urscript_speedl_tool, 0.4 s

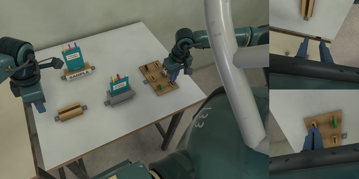R 179 638 531, -1 100 -1, -89 -1 -45, 4. L -284 508 309, -10 99 -4, 45 1 -89, 30. Base. Camera 1492, 1 81 59, 100 -2 0

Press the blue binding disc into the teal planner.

speedl(in_tool([-0.021, 0.121, -0.154, 0.00, 0.00, 0.00]), a=5) # right
rq_move(255) # right
speedl(in_tool([0.000, 0.000, 0.000, 0.00, 0.00, 0.00]), a=5) # left
rq_move(186) # left
set_base([0.000, 0.000, 0.000])
